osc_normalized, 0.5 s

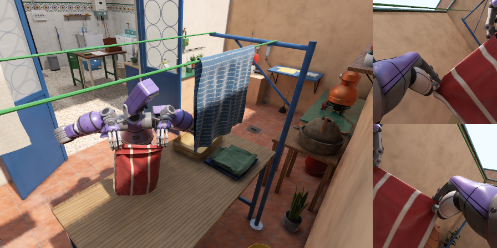R 579 -68 362, 66 11 -74, 73 13 67, 0, tips 15 51 119, 23 61 126, 4 60 126, -12 52 122. L 586 133 361, 65 -16 -74, -72 18 -67, 0, tips 16 -46 122, 23 -55 126, 3 -53 124, -12 -48 122. Base. Camera 1477 56 995, -84 20 -50, 21 98 4

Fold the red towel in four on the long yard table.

[0.000, 0.000, 0.000, 0.000, 0.000, 0.000, 1.00, 0.000, 0.000, 0.000, 0.000, 0.000, 0.000, 0.000, 0.000, 0.000, 0.000, 0.000, 0.000, 0.000, 0.000, 0.000, 0.000, 0.000, 0.000, 1.00, 0.000, 0.000, 0.000, 0.000, 0.000, 0.000, 0.000, 0.000, 0.000, 0.000, 0.000, 0.000, -0.333, -0.409, 0.285]
